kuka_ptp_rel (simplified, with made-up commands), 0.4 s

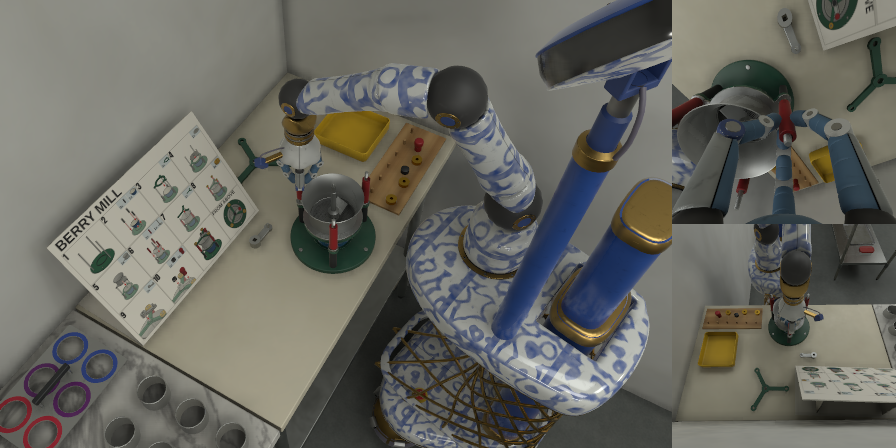R joints -57 24 -40 103 17 57 59, 465 186 164, 3 0 -100, 67 -74 2, 11, tips 0 -12 145, 14 8 147, -11 6 145. Torso joints 557. Base. Camera -158 788 1222, 38 -44 -82, -75 -66 1

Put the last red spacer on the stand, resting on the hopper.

GRIP(16.4)
SET_thumb({thumb_x 0.0, thumb_y -9.9, thumb_z 3.8})
SET_index({index_x 13.5, index_y 8.8, index_z 6.4})
SET_middle({middle_x -11.7, middle_y 4.2, middle_z 4.8})
